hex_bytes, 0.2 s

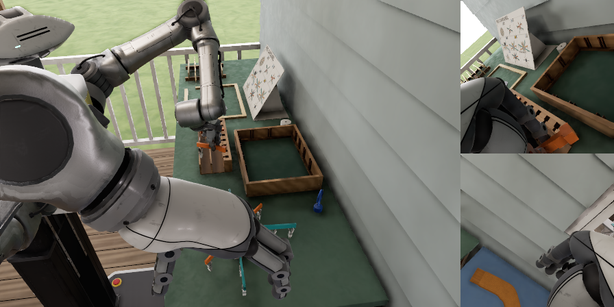R -27 305 196, 0 100 0, 100 0 10, 104, tips 9 -10 133, 25 112 135, 7 113 135, -11 113 131. L -83 642 920, 2 100 7, -31 8 -95, 1, tips 17 -40 134, 26 -58 136, 7 -58 135, -11 -46 60. Base. Camera 852, -2 59 80, 100 4 0

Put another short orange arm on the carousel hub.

800800800800800800000800800800800800800800800800800800800901A857D380180B915FFF800800800800800800800800800800800800800800800
